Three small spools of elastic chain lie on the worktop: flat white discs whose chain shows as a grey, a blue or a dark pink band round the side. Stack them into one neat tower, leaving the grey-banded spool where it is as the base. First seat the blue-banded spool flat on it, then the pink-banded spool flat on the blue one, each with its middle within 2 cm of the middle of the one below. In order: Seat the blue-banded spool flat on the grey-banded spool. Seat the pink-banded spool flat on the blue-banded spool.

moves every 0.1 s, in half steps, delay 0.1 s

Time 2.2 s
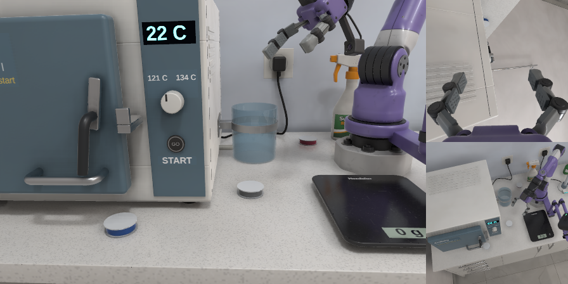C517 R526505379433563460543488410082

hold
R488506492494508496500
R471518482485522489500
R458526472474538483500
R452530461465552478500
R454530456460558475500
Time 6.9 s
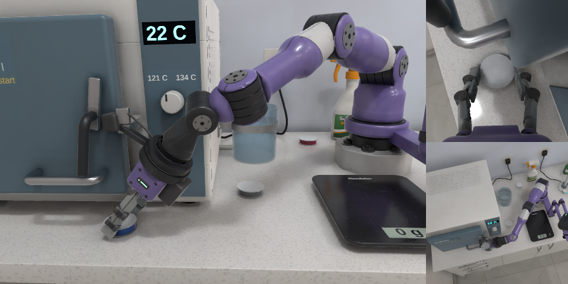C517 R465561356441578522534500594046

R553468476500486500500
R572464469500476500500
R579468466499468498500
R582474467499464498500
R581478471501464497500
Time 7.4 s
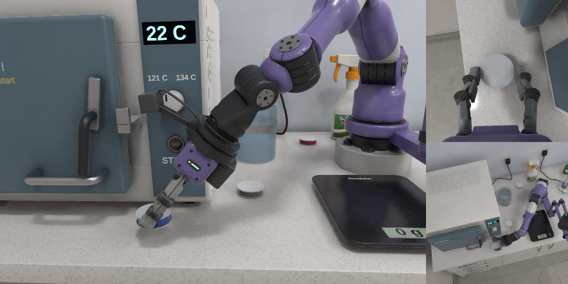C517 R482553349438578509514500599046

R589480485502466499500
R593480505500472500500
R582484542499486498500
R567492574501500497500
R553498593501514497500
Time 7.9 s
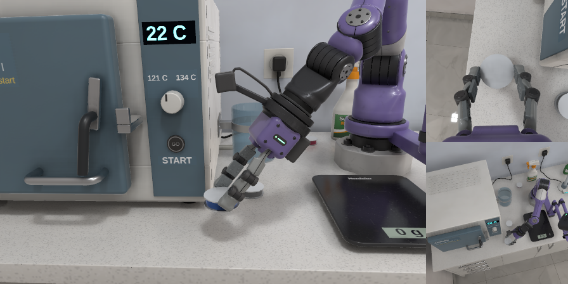C517 R505548352438578494491501600046

R543502601502524499500
R539506601502524499500
R536508593502520499500
R527510577502514499500
R519510557
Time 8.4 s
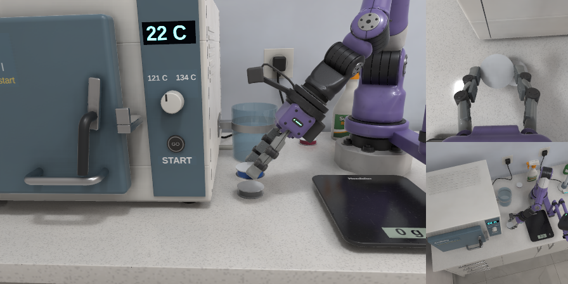C517 R516549378438578505508500600046

R508506531
R502502510500502500500
hold
hold
R496514500
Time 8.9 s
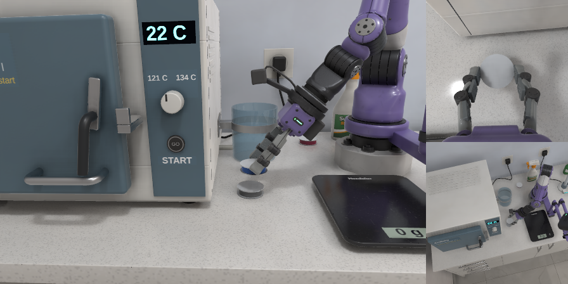C517 R518550384438578506510500599046

R491528499
R494530500
R496522502
R498514501
R499510498
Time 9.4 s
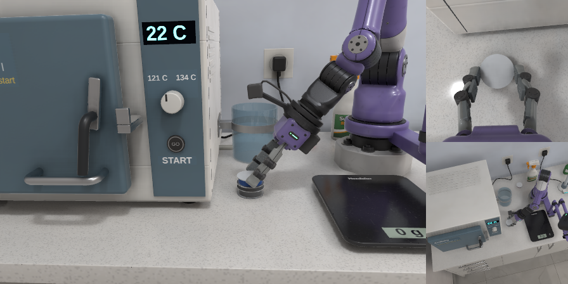C517 R516557384438578506511500599046

R499506498
R500504500500500500520
hold
hold
hold
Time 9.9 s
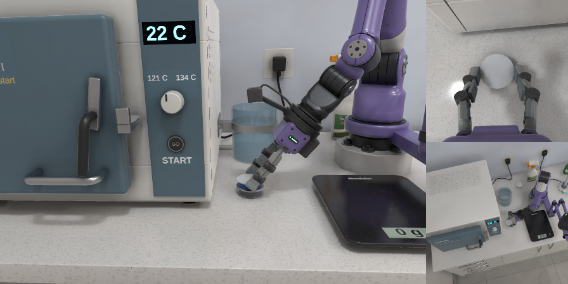C517 R516558383438578506510500599047

hold
hold
hold
hold
R506470504504500498500
R510438513512500497500
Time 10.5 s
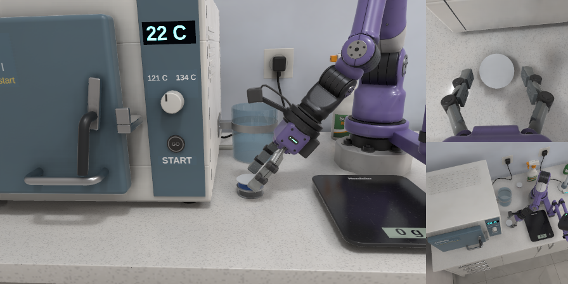C517 R517555384438578507511499599066

R513422531523500493500
R514418550535502486500
R520422565542502476500
R526430576546500469500
R533440582544500460500
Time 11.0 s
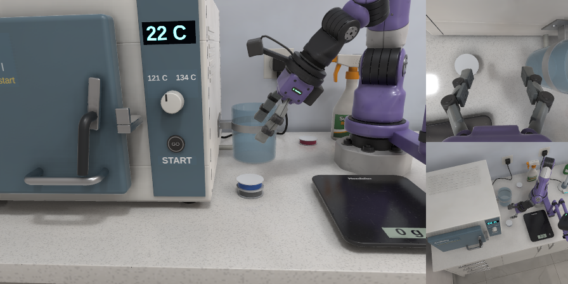C517 R521536396449581529508471595066

R538450588539500452500
R546462591529498445500
R550474592521498440500
R554488590509496438500
R556504590499496438500
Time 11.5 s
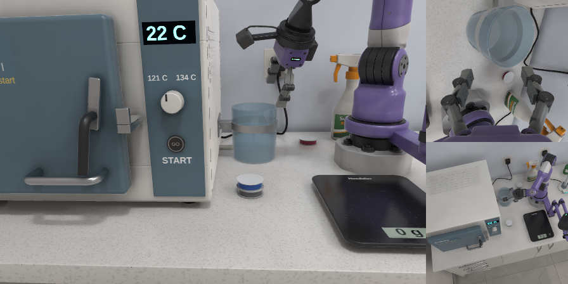C517 R533525420490586551483448584066

R557520587489494442500
R555534581482492449500
R550550575476492458500
R545562568472494464500
R539570558472494475500
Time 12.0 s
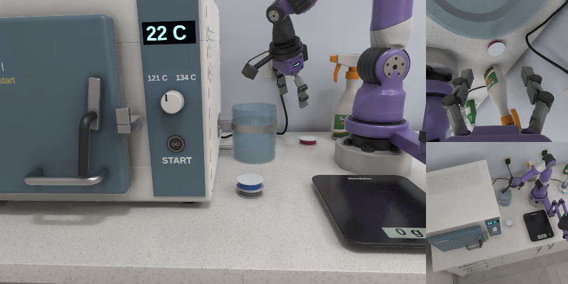C517 R547534442529589537458477588066

R533570549474494483500
R526558537481494490500
R518542527488496496500
R509522516493498499500
hold
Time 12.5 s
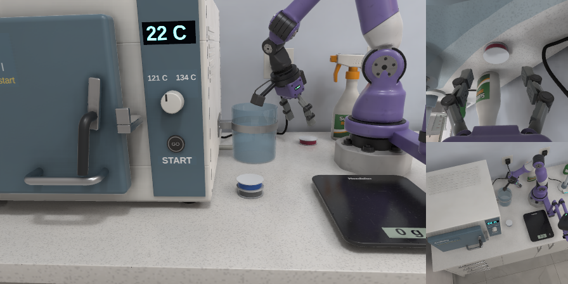C517 R554550453539590520454500589066

hold
R500500500
R503504501
R510522504
R520538507
R522542506
